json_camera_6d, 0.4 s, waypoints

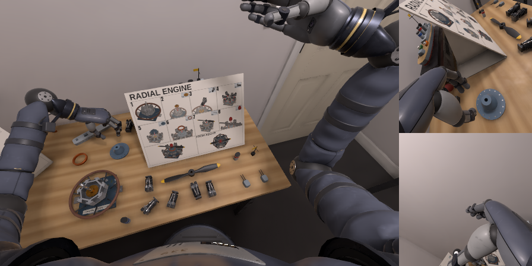R 98 -214 270, -99 6 -10, -11 -84 54, 96, tips 15 -12 123, 21 106 124, 4 106 125, -13 107 122, -28 104 102. L -356 6 652, 6 64 76, -93 31 -18, 40, tips 15 -22 124, 23 -77 126, 6 -76 126, -10 -40 66, -22 -39 59. Base. Head 0 54. Camera 626, 0 -58 -81
{"right": {"position": [0.098, -0.214, 0.270], "rotation": [0.052, -0.546, -0.836, -0.111, -0.835, 0.539], "gripper": 0.096, "thumb": [0.015, -0.012, 0.123], "index": [0.021, 0.106, 0.124], "middle": [0.004, 0.106, 0.125], "ring": [-0.013, 0.107, 0.122], "little": [-0.028, 0.104, 0.102]}, "left": {"position": [-0.356, 0.006, 0.652], "rotation": [0.352, 0.702, -0.619, -0.934, 0.308, -0.182], "gripper": 0.040, "thumb": [0.015, -0.022, 0.124], "index": [0.023, -0.077, 0.126], "middle": [0.006, -0.076, 0.126], "ring": [-0.010, -0.040, 0.066], "little": [-0.022, -0.039, 0.059]}, "base": [0.000, 0.000, 0.000], "head": [0.000, 0.950]}

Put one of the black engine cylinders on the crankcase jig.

{"right": {"position": [0.098, -0.214, 0.270], "rotation": [0.053, -0.546, -0.836, -0.112, -0.835, 0.538], "gripper": 0.096, "thumb": [0.015, -0.012, 0.123], "index": [0.021, 0.106, 0.124], "middle": [0.004, 0.106, 0.125], "ring": [-0.013, 0.107, 0.122], "little": [-0.028, 0.104, 0.102]}, "left": {"position": [-0.341, -0.062, 0.725], "rotation": [0.140, 0.824, -0.548, -0.990, 0.117, -0.077], "gripper": 0.031, "thumb": [0.015, -0.024, 0.124], "index": [0.023, -0.071, 0.125], "middle": [0.006, -0.072, 0.125], "ring": [-0.010, -0.040, 0.066], "little": [-0.021, -0.039, 0.058]}, "base": [0.000, 0.000, 0.000], "head": [0.002, 0.951]}
